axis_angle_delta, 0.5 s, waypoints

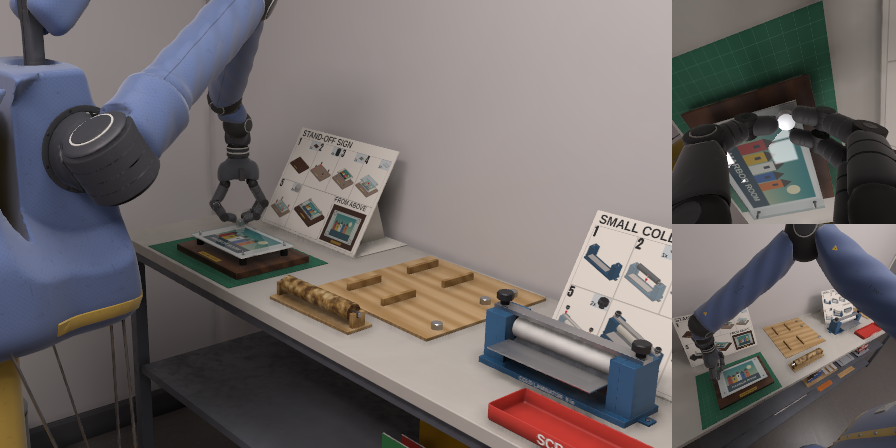R 725 292 62, 0 0 -100, 91 -41 0, 14, tips 0 -18 159, 15 18 160, -15 18 161. Camera -678 -1639 766, 64 71 -29, 74 -67 1

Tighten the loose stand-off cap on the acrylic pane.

position: 0.1 -0.1 0.0; rotation: 0.00 0.01 1.00 10.5; gripper: 0.0; thumb: 0.0 0.3 -0.2; index: 0.0 -0.5 -0.2; middle: 0.0 -0.5 -0.1
